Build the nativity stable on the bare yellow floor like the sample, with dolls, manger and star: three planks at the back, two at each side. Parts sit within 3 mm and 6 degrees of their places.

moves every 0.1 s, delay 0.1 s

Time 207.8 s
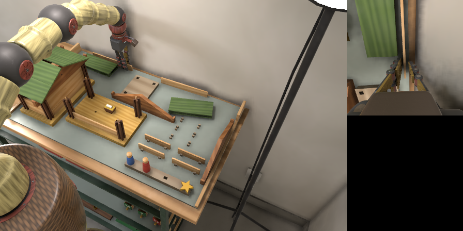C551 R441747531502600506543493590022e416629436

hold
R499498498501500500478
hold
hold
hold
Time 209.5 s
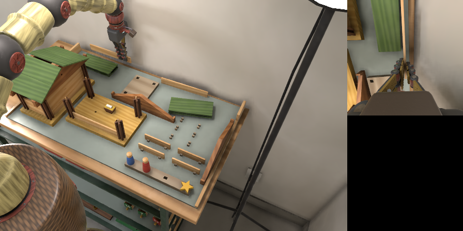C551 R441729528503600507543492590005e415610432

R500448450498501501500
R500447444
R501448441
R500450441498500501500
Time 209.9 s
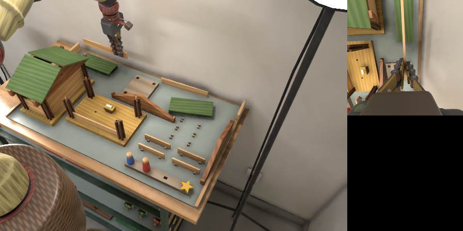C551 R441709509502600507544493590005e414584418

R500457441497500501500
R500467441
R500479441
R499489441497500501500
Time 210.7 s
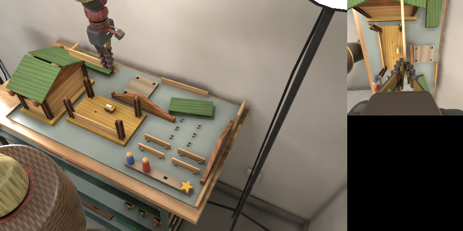C551 R440689461501600504544496590005e409553383

R499507444
R499517449498500501500
R500527456
R500535464
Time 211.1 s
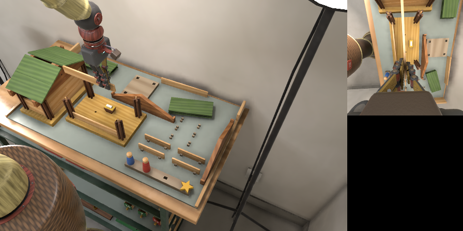C551 R440693438501600503544497590005e408548372

R500537472499500500500
R499532480
R499524488
R500515494
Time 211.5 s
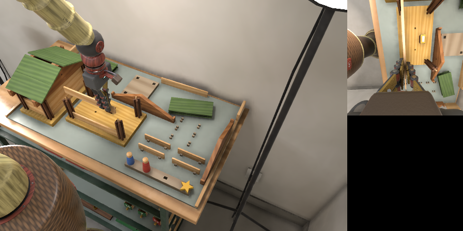C551 R440708427500600501544499590005e411553374

R500508497
hold
hold
hold
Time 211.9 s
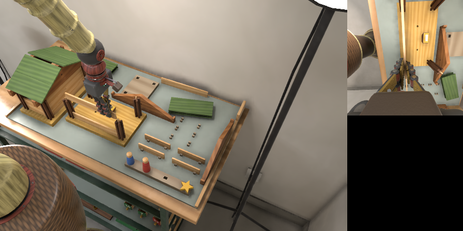C551 R440713426500600501544499590005e413555377

R500500499499500501500
R500502499499499502500
R500503499
R500501498500500501500
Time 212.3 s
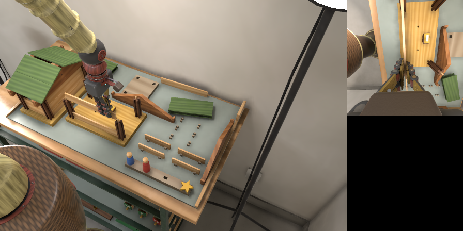C551 R440714426499600500543500590005e414556378

hold
hold
hold
R500499499
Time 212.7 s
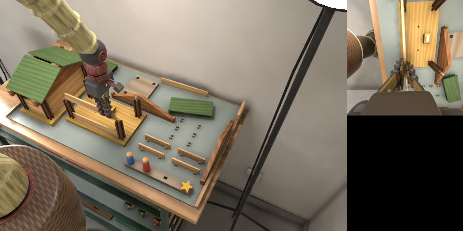C551 R440714426498600500544501590005e414556378

R500500499
R500501499501500500500
R500501498
R500502498
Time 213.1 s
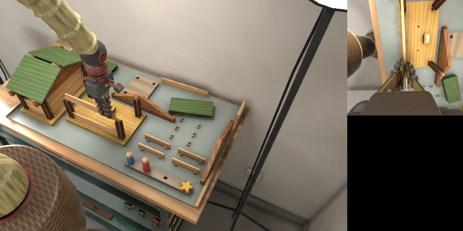C551 R440715426499600500544500590005e414556378

R500503498
R500503499
R500501499
hold
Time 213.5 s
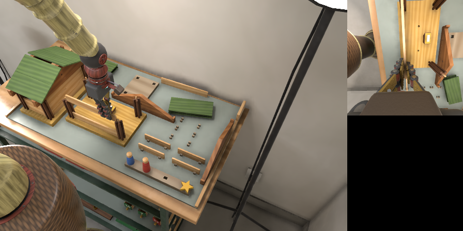C551 R440717426498600501544500590005e415557379

hold
hold
R500506499
R500515499
R500526498
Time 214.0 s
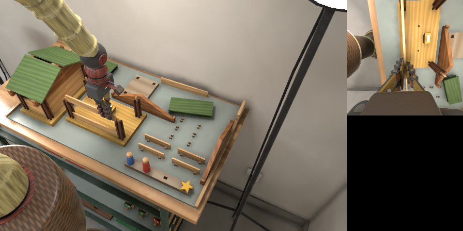C551 R440717426499600501544500590005e415558380

R500530499
R500528498
R500521499
R499513497
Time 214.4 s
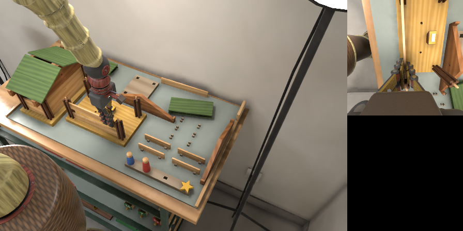C551 R440729426498600500544500590005e419566387

R499507497
hold
hold
hold
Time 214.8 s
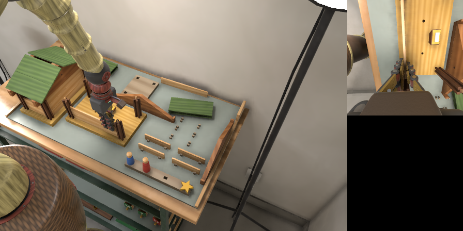C551 R440734426499600501544500590005e420569389

hold
R500499499500500500516
hold
hold
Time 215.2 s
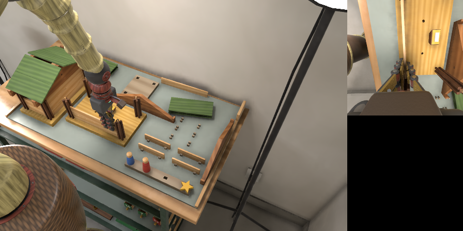C551 R440734426499600501544500590005e421569389

hold
hold
hold
hold
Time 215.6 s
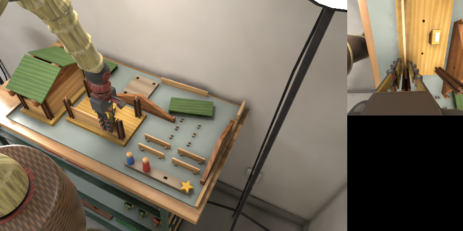C551 R440734426499600501544500590022e421569389

hold
R500491499
R500482499
R501468499
R501458498
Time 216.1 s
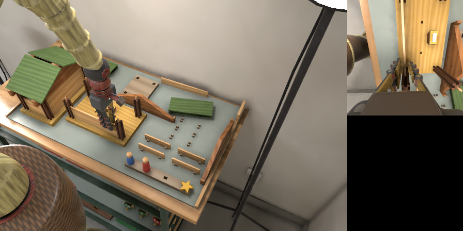C551 R440729426499600501544500590022e419567387

R504453501
R507457505
R516469514500500500500
R526481524
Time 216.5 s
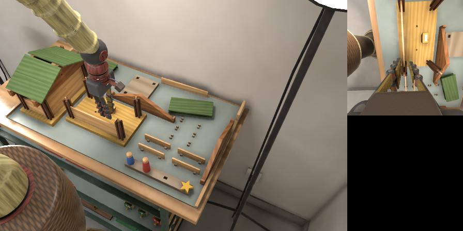C551 R442712427499600501544499590022e414556378

R536492533500499500500
R542498538501499500500
R545500540502499499500
R544499539
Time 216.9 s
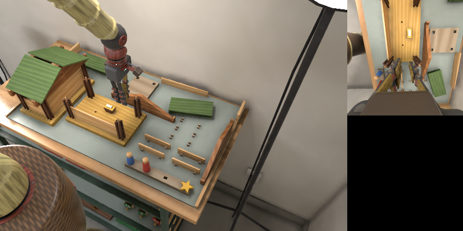C551 R457709442499600502543499590022e420559383

R544498540
R544499540502499498500
R545499541
R544500541
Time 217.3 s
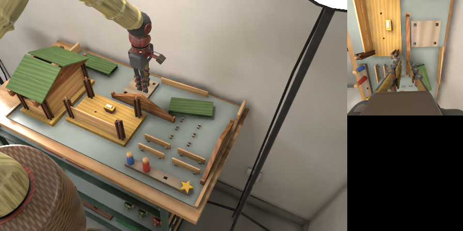C551 R473709457500600503542498591022e430568392

R544503541502499499500
R544510540
R544521539502499498500
R543532538
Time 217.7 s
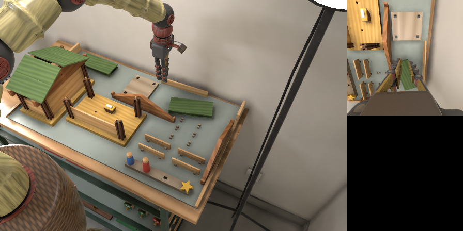C551 R494712477500600504541497591022e440582402

R538541535503499498500
R533543530
R525539522
R518532516
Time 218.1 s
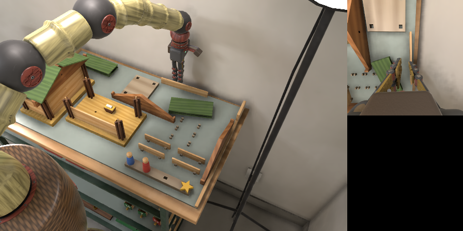C551 R509729491501600505539495592022e451608412

R511522509
R505513504
R502504501
hold
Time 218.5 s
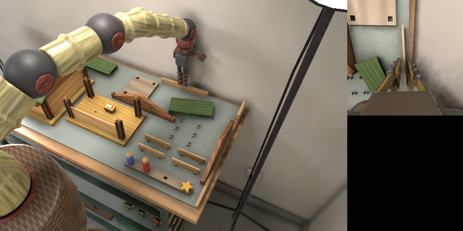C551 R514738496502600506540494592022e454623415

hold
hold
R499504498
R498509498
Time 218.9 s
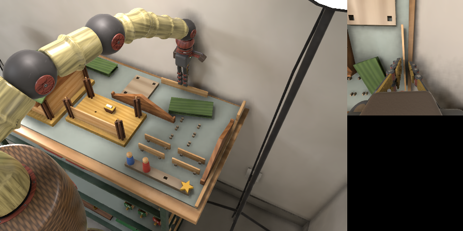C551 R514738496502600506540493592022e454623415

R498515498500500499500
R499516498
R499515497
R500509498
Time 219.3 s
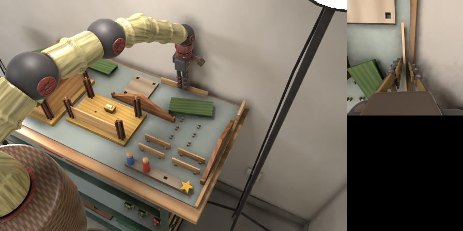C551 R513745496503600506539494592022e454627416

R500502498
hold
hold
hold
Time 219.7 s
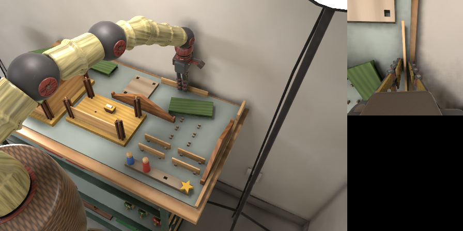C551 R513747496503600506539493592022e454629416

R500499498501500500478
hold
R500498498500500500500
hold
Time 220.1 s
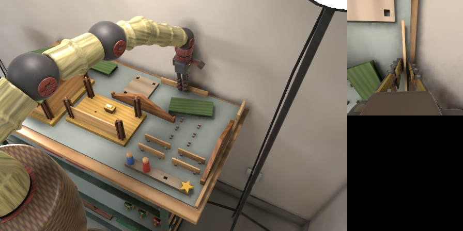C551 R513747496503600507539493592021e454629416

hold
hold
hold
hold
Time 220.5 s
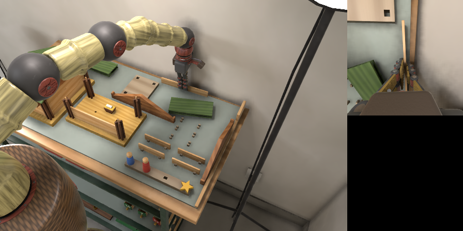C551 R513747496503600506539493592005e454630416

R499497498
R499491498
R499482498
R498467497
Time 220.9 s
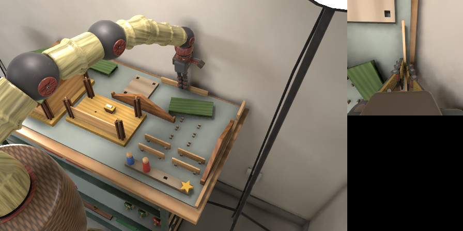C551 R513746496503600506539493592005e454629416

R494455494
R486446489
R476444482499500501500
R467445476
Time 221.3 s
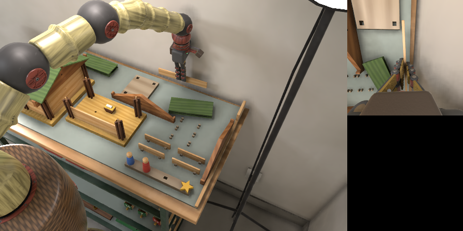C551 R509728493504600507540492592005e451613414

R461448472498501501500
R455454469
R451459467
R449470465498501502500
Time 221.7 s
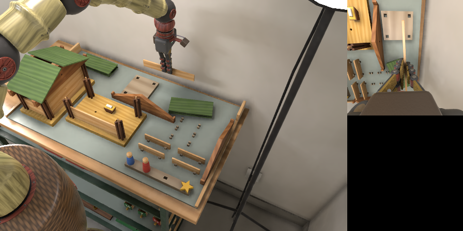C551 R493708482504600506540493591005e441586405

R448481465
R449492464498501502500
R449497465
R448499464498501502500
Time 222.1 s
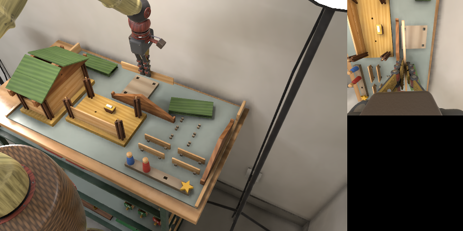C551 R472702468503600505542494591005e428569395

R448498464
R448498465498501501500
R448498465
R449499465498500501500
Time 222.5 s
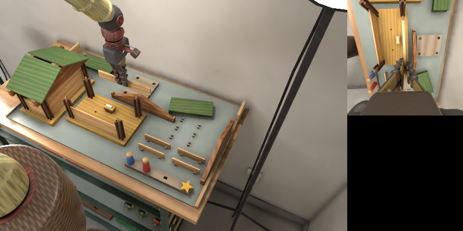C551 R450702454502600503543496590005e417559386

R451498466
R455499469499501502500
R461502473499501502500
R469508478
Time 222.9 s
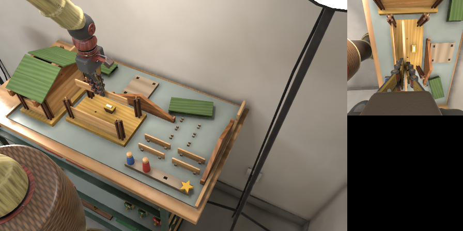C551 R431702441502600502544497590005e407553378

R477515484499500501500
R485519489
R492519494
R496514496
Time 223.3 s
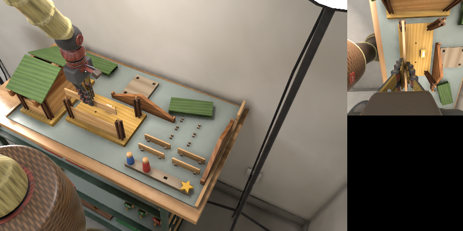C551 R422709435501600501544499590005e403553378

R498509497
R500504497
R500500498
hold
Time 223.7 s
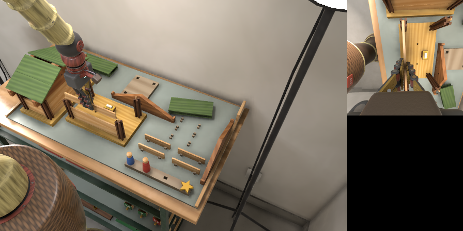C551 R422713435501600501544499590005e404556381

hold
R500500500
R501502500500501499500
hold
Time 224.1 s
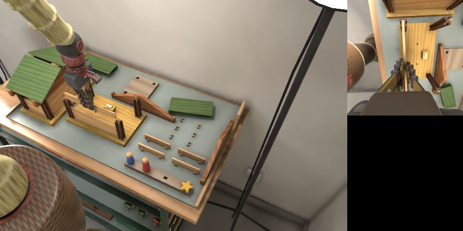C551 R422713435501600501544499590005e404556381

R500500499
hold
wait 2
R500499498
R500500497500499501500
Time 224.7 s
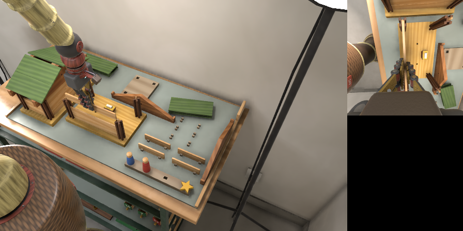C551 R422714435501600501545499590005e404556382

R500501497
R500502498
R500502498
R500503498
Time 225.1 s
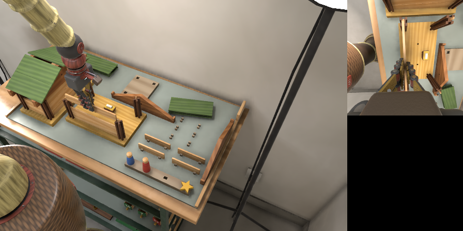C551 R422715435501600501544499590005e404557382

R500503498
hold
hold
hold
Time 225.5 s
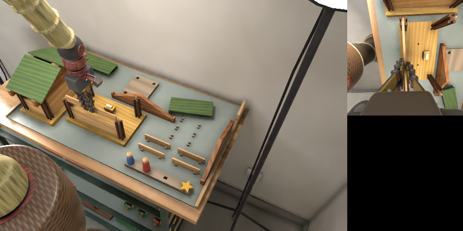C551 R422717435501600501544499590005e405558383

R500505499
R500512499
R500516498
R500515499
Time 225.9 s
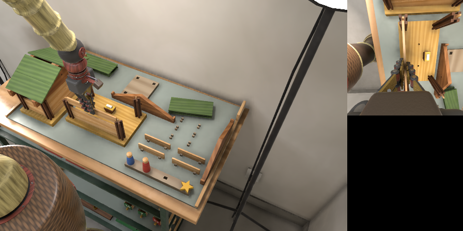C551 R422719435501600501544499590005e405560385

R500511499
R500506498
hold
hold
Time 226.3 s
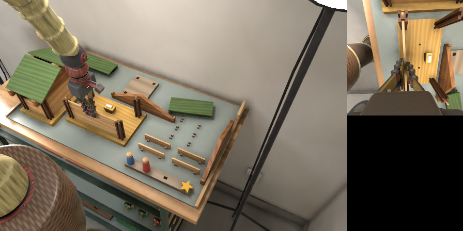C551 R422725435501600501544499590005e406563389

hold
hold
R500499499500500500516
hold
hold
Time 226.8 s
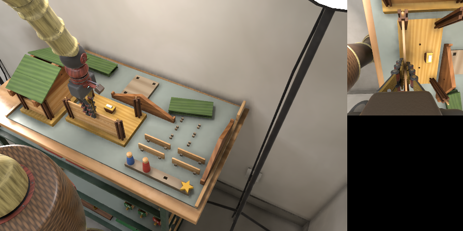C551 R422725435501600501544499590005e406563389

hold
hold
R500498499
hold
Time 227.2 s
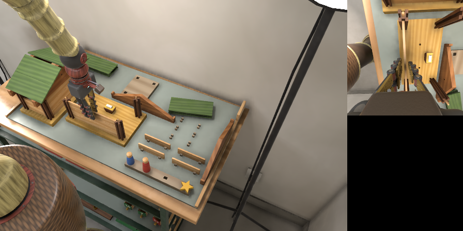C551 R422725435501600501544499590022e406563389

hold
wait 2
R500491498500500500516
R502482497
R507467492
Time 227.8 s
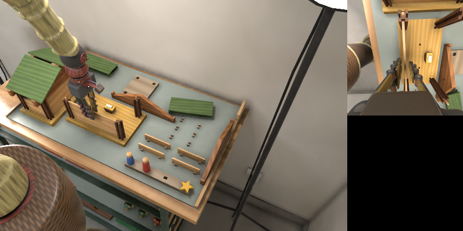C551 R422724435501600500544499590022e406562388

R515458485
R526459476
R536468467
R543481462
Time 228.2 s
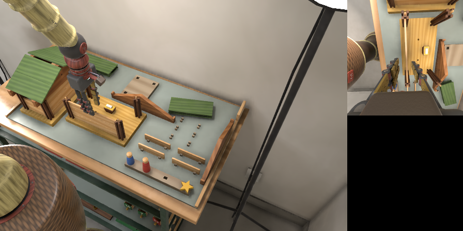C551 R427710429501600501544499590038e406553376

R547491459
R548498457
R548500457
R547503456
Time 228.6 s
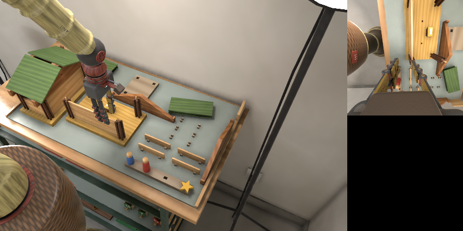C551 R443705416500600501544499590038e412549365

R547507456
R544518458
R540529462
R533535469
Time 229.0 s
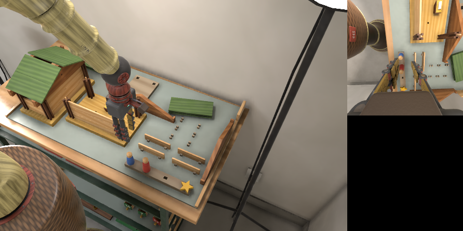C551 R465709397500600501544499590038e423551360

R526533476
R516525483
R510515490
R503506494
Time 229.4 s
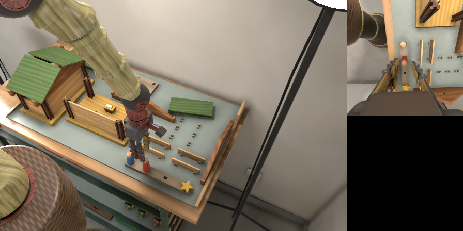C551 R477722387500600501544499590038e436560360

hold
R499499499
hold
hold
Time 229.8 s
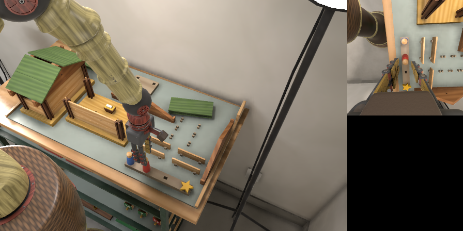C551 R477724385501600501544499590038e437561360

hold
R499499500
hold
R499499500
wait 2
R499508500
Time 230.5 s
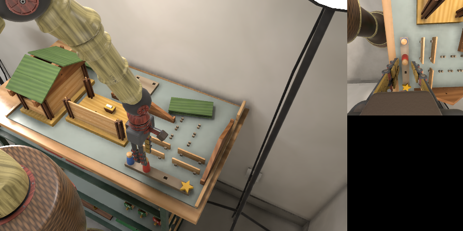C551 R477724386501600500544499590038e438561361

R499516500
R499520499500500501500
R500515500
R499509499
